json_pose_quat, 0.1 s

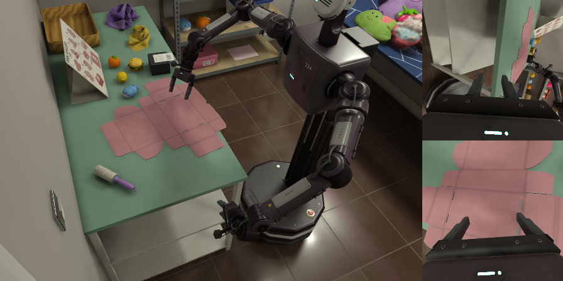R 506 -438 858, 44 35 -83, 40 -90 -17, 108. L 571 251 835, 5 -83 -55, 0 -55 83, 40. Base. Camera 925 847 2015, -29 -60 -75, -92 39 4
{"right": {"position": [0.506, -0.438, 0.858], "rotation": [0.137, -0.939, -0.174, -0.262], "gripper": 0.108}, "left": {"position": [0.571, 0.251, 0.835], "rotation": [0.473, 0.881, 0.013, 0.020], "gripper": 0.040}, "base": [0.000, 0.000, 0.000]}

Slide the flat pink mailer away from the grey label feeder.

{"right": {"position": [0.498, -0.409, 0.843], "rotation": [0.100, -0.900, -0.270, -0.327]}, "left": {"position": [0.572, 0.251, 0.835], "rotation": [0.471, 0.882, 0.013, 0.021]}}
